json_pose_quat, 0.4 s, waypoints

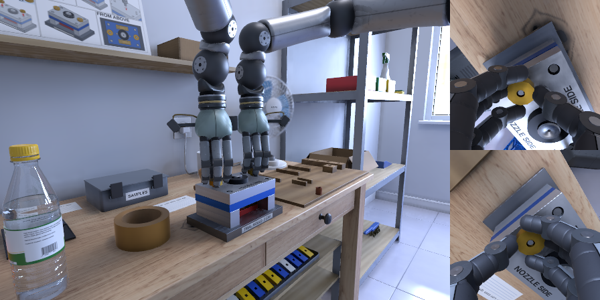R 516 -13 872, -5 3 -100, -81 58 6, 22, tips 0 -15 143, 23 5 143, 0 24 147, -23 6 143. L 516 118 873, -5 2 -100, 81 -59 -5, 22, tips 0 16 143, 23 -6 142, 0 -23 147, -23 -5 142. Base. Camera 116 492 1017, 69 -70 -15, -71 -70 -2
{"right": {"position": [0.516, -0.013, 0.872], "rotation": [0.015, 0.455, -0.890, -0.026], "gripper": 0.022, "thumb": [0.000, -0.015, 0.143], "index": [0.023, 0.005, 0.143], "middle": [0.000, 0.024, 0.147], "ring": [-0.023, 0.006, 0.143]}, "left": {"position": [0.516, 0.118, 0.873], "rotation": [0.022, -0.891, -0.453, 0.016], "gripper": 0.022, "thumb": [0.000, 0.016, 0.143], "index": [0.023, -0.006, 0.142], "middle": [0.000, -0.023, 0.147], "ring": [-0.023, -0.005, 0.142]}, "base": [0.000, 0.000, 0.000]}

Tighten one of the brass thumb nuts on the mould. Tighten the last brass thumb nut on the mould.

{"right": {"position": [0.511, -0.015, 0.871], "rotation": [0.000, 0.020, -0.999, -0.028], "gripper": 0.006, "thumb": [0.000, -0.002, 0.138], "index": [0.023, 0.007, 0.144], "middle": [0.000, 0.005, 0.142], "ring": [-0.023, 0.007, 0.143]}, "left": {"position": [0.510, 0.116, 0.871], "rotation": [0.025, -1.000, -0.017, 0.001], "gripper": 0.007, "thumb": [0.000, -0.003, 0.134], "index": [0.023, -0.005, 0.142], "middle": [0.000, 0.000, 0.140]}}
